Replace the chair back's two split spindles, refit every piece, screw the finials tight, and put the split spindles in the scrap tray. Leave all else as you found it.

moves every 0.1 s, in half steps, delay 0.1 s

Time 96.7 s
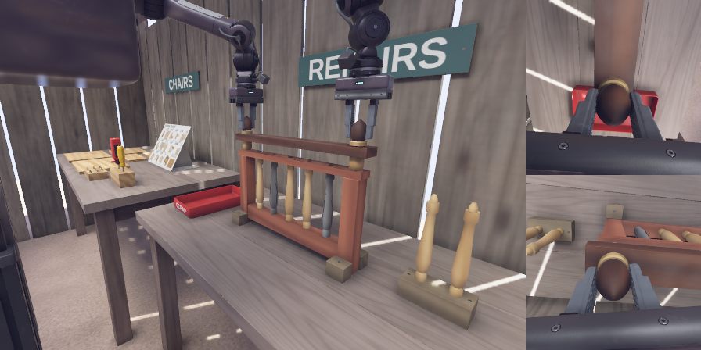C514 R555514400500600500416500554035e537423330 L486514479500600500429500429035e416419468

R498498498500390500500 L496500500500390500500
R498498498500390500500 L496500500500390498500e504512502
R498498498500390500500 L496500500500390500500
R498498498500390500500e498496508 L496500500500390500500e508504498
R498498498500390500500 L496500500500390500500e508500496
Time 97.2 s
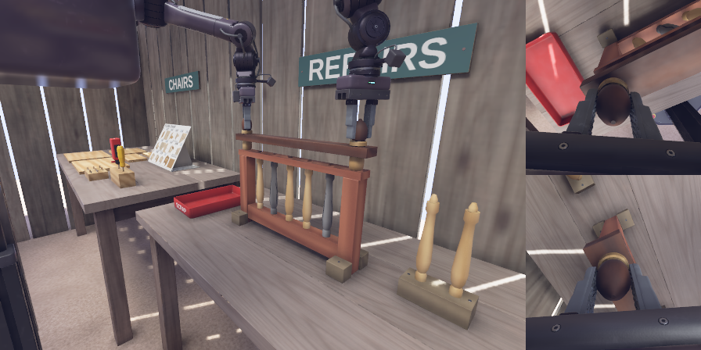C514 R555514400500600500411500454035e535418332 L486514479500600500526500403035e415424470

R498498498500390500500e500502506 L496500500500390500500e508500496
R498498498500390500500e504510504 L496500500500390500500e508498494
R498498498500390500500 L496500500500390500500
R498498498500390500500e500504506 L496500500500390500500e506504498
R498498498500390500500 L496500500500390500500e508500496
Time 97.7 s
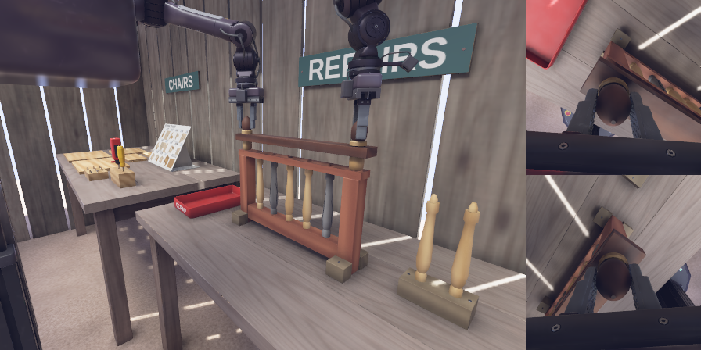C514 R555514400500600500496500400035e535418332 L486514479500600500597500474035e415424470

R498498498500390500500e500498508 L496500500502390500500e508498494
R498498498500390500500e502506504 L496500500500390500500
R498498498500390500500 L496500500500390500500e510504497
R498498498500390500500e500502506 L496500500500390500500e508500496
R498498498500388500500 L496500500502390500500e508502496
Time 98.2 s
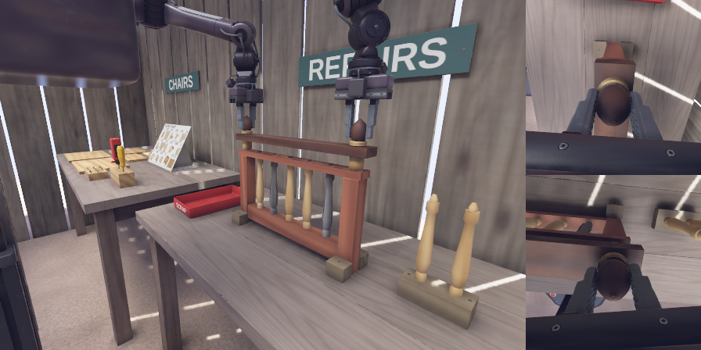C514 R555514400500600500584500446035e535418332 L486514479500600500571500571035e415423470

R498498498500388500500e502504506 L496500500502390500500e508500494
R498498498500390500500 L496500500500390500500e508502496
R498498498500390500500e502506506 L496500500500390500500e508502496
R498498498500390500500 L496500500500390500500e506504498
R498498498500390500500e500502506 L496500500500390500500
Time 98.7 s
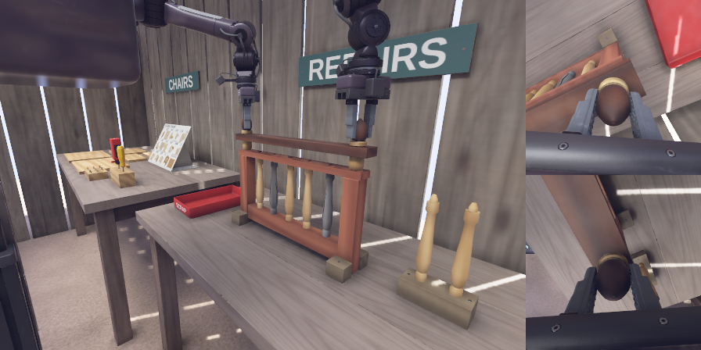C514 R555514400500600500589500546035e535418332 L486514479500600500474500597035e415423470

R498498498500398500511 L496500500500398500512e506506498
R498498498500436500500 L496500500500436500500
hold
R498498498500496500500 L496500500500496500500
hold
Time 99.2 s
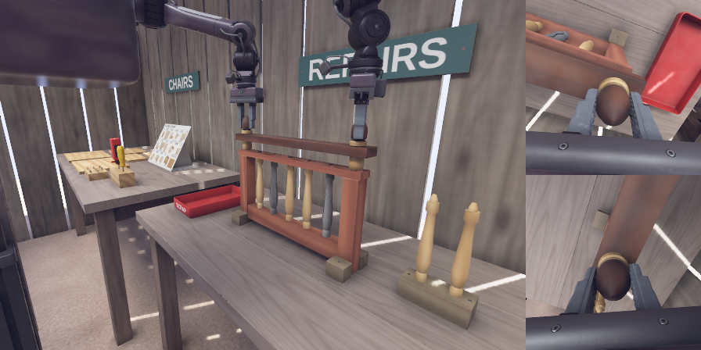C514 R555514400500600500538500593035e535417332 L486514479500600500418500557035e415424470

R496498500 L498498498
hold
hold
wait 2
R496498500500546500500 L498498498500548500500
R496498500500594500500 L498498500500594500500e513480489
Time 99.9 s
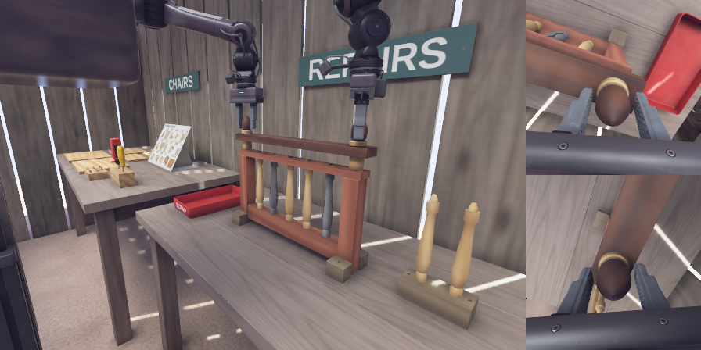C514 R555514400500600500542500591046e535417332 L486514479500600500420500560047e415424470

R498498498500610500500 L498498500500608500500
R498498496500610500500 L496498498500610500500
R498500498500610500500 L496498498500610500500e513478485
R498500500500610500500 L496498498500610500500e511486489
R496498500500610500500 L498498500500610500500e504504498
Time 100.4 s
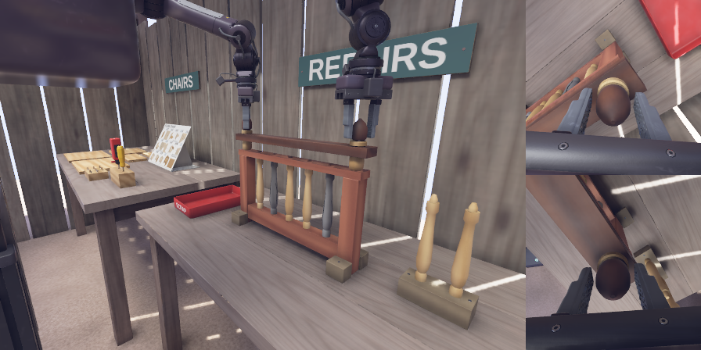C514 R555514399500600500599500511046e537422330 L486514479500600500511500599047e416417468

R496498500500610500500e500502508 L498500500500610498500
R498498500500610500500 L496500500500610500500e506504498
R496498500500610498500e500500508 L496498500502610500500
R496498498500610500500e499500510 L496500500500610500500e508504498
R498498498500608500500 L498498498500610500500e506508500
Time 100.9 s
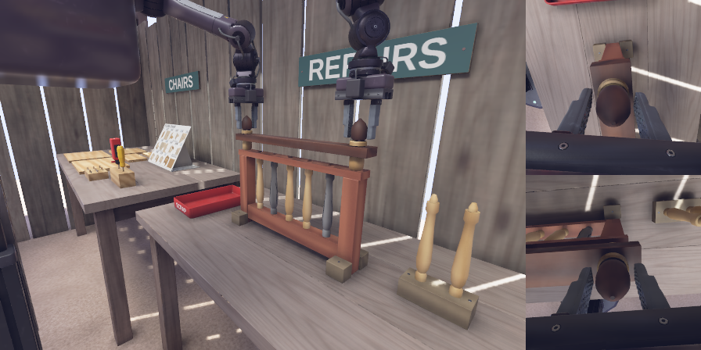C514 R555514400500600500559500419046e537424330 L486514479500600500592500540047e416416467

R498498498500610500500e499500510 L496500498500610500500e506506498
R496500500500610500500 L496498500500610500500e506504498
R496498500500610500500e499500510 L498498500500608500500e506506498
R496498498500610500500e499500510 L498498500500608500500
R498498500500610500500e499502510 L496498498500610500500e508502496
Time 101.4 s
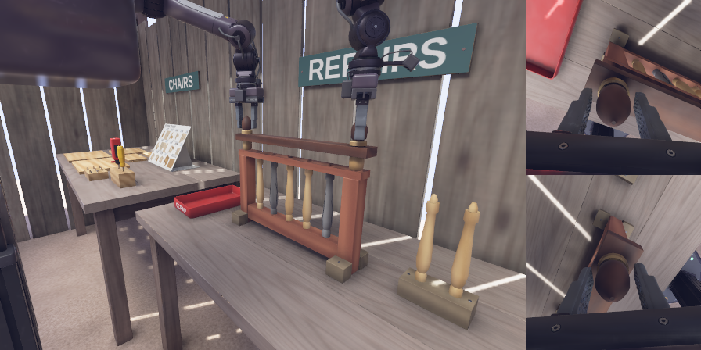C514 R555514399500600500460500409046e537424330 L486514479500600500581500441047e416417467

R498498498500610500500e499500510 L496498498500610500500e504512502
R496498498500610500500 L496500500500610500500
R496496500500610500500e499498510 L498500500500610500500e508504498
R498498500500610500500 L498498498500610500500
R498498500500610500500e499504510 L496500500500610500500e506506498
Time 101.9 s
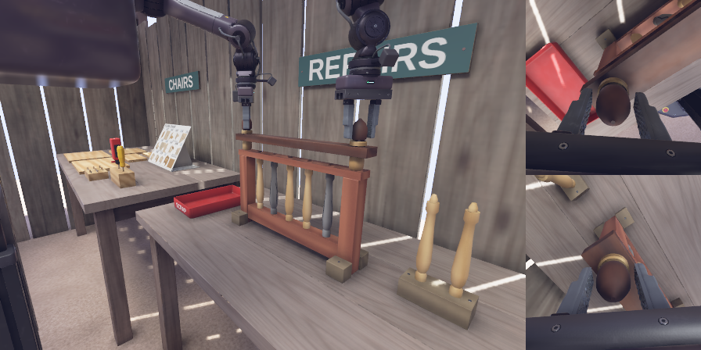C514 R555514399500600500401500489046e537424330 L486514479500600500489500401047e416416467

R496500498500610500500e497498510 L496498500500610500500e504512502
R496498500500610500500 L496500498500610500500
R496498500500610500500e500502508 L498498500500610500500e508502496
R498500498500602500460e498494508 L498498500500602500460
R498498500502564500460 L496500498500564500460
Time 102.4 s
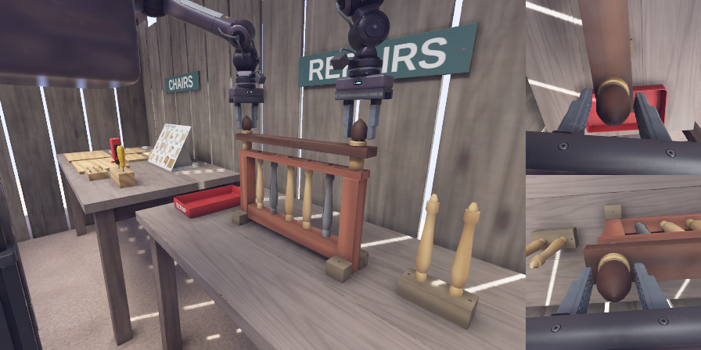C514 R555514399500600500440500580046e538425330 L486514479500600500409500459047e416416467

R496496500502522500460 L496498498500524500460
R496498498
L496498500500498500464
R498498498498500500465
R498498498500492500500 L496498500500492500500
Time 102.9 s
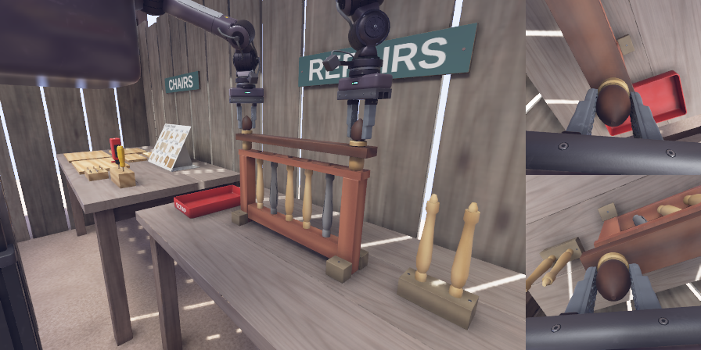C514 R555514400500600501456499590034e537424330 L486514479500600500403500477035e416415466

R498498498500454500500 L496498500500454500500
R498498498500412500500 L496498500500412500500
R498498498500394498500e495484514 L496498500500394500500
R498498498500390498500 L496498500500390500500
R498498498500390498500e491476516 L496498498500390498500
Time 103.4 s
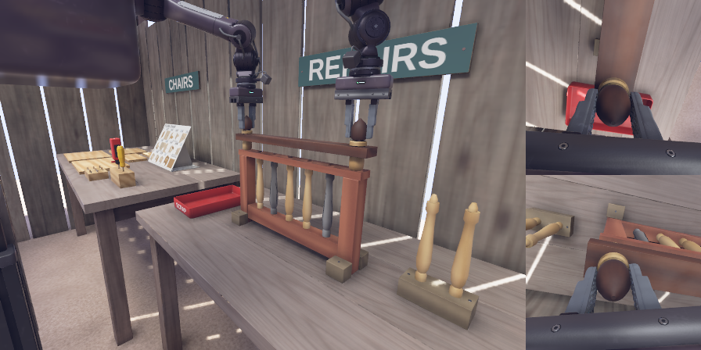C514 R555514400500600501411500545034e537422330 L486514479500600500437500422035e416419468

R498498498500390498500 L496498498500390498500
R498498498500390498500 L496498498500390500500e506510500
R498498498500390498500e499500512 L496498498500390500500e508498496
R498498498500390498500e504510508 L496498498500390500500e506502496
R498498498500390498500 L496498498500390500500e504504498
